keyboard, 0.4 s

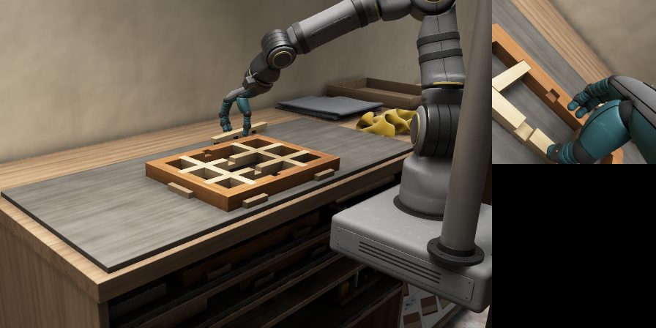R -17 306 1144, -1 100 -2, -72 1 70, 46, tips 13 10 104, 18 68 105, 3 69 105. Base. Camera 415, 1 32 95, 100 -2 0

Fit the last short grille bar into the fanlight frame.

> r16 w10 i1 j1 x1
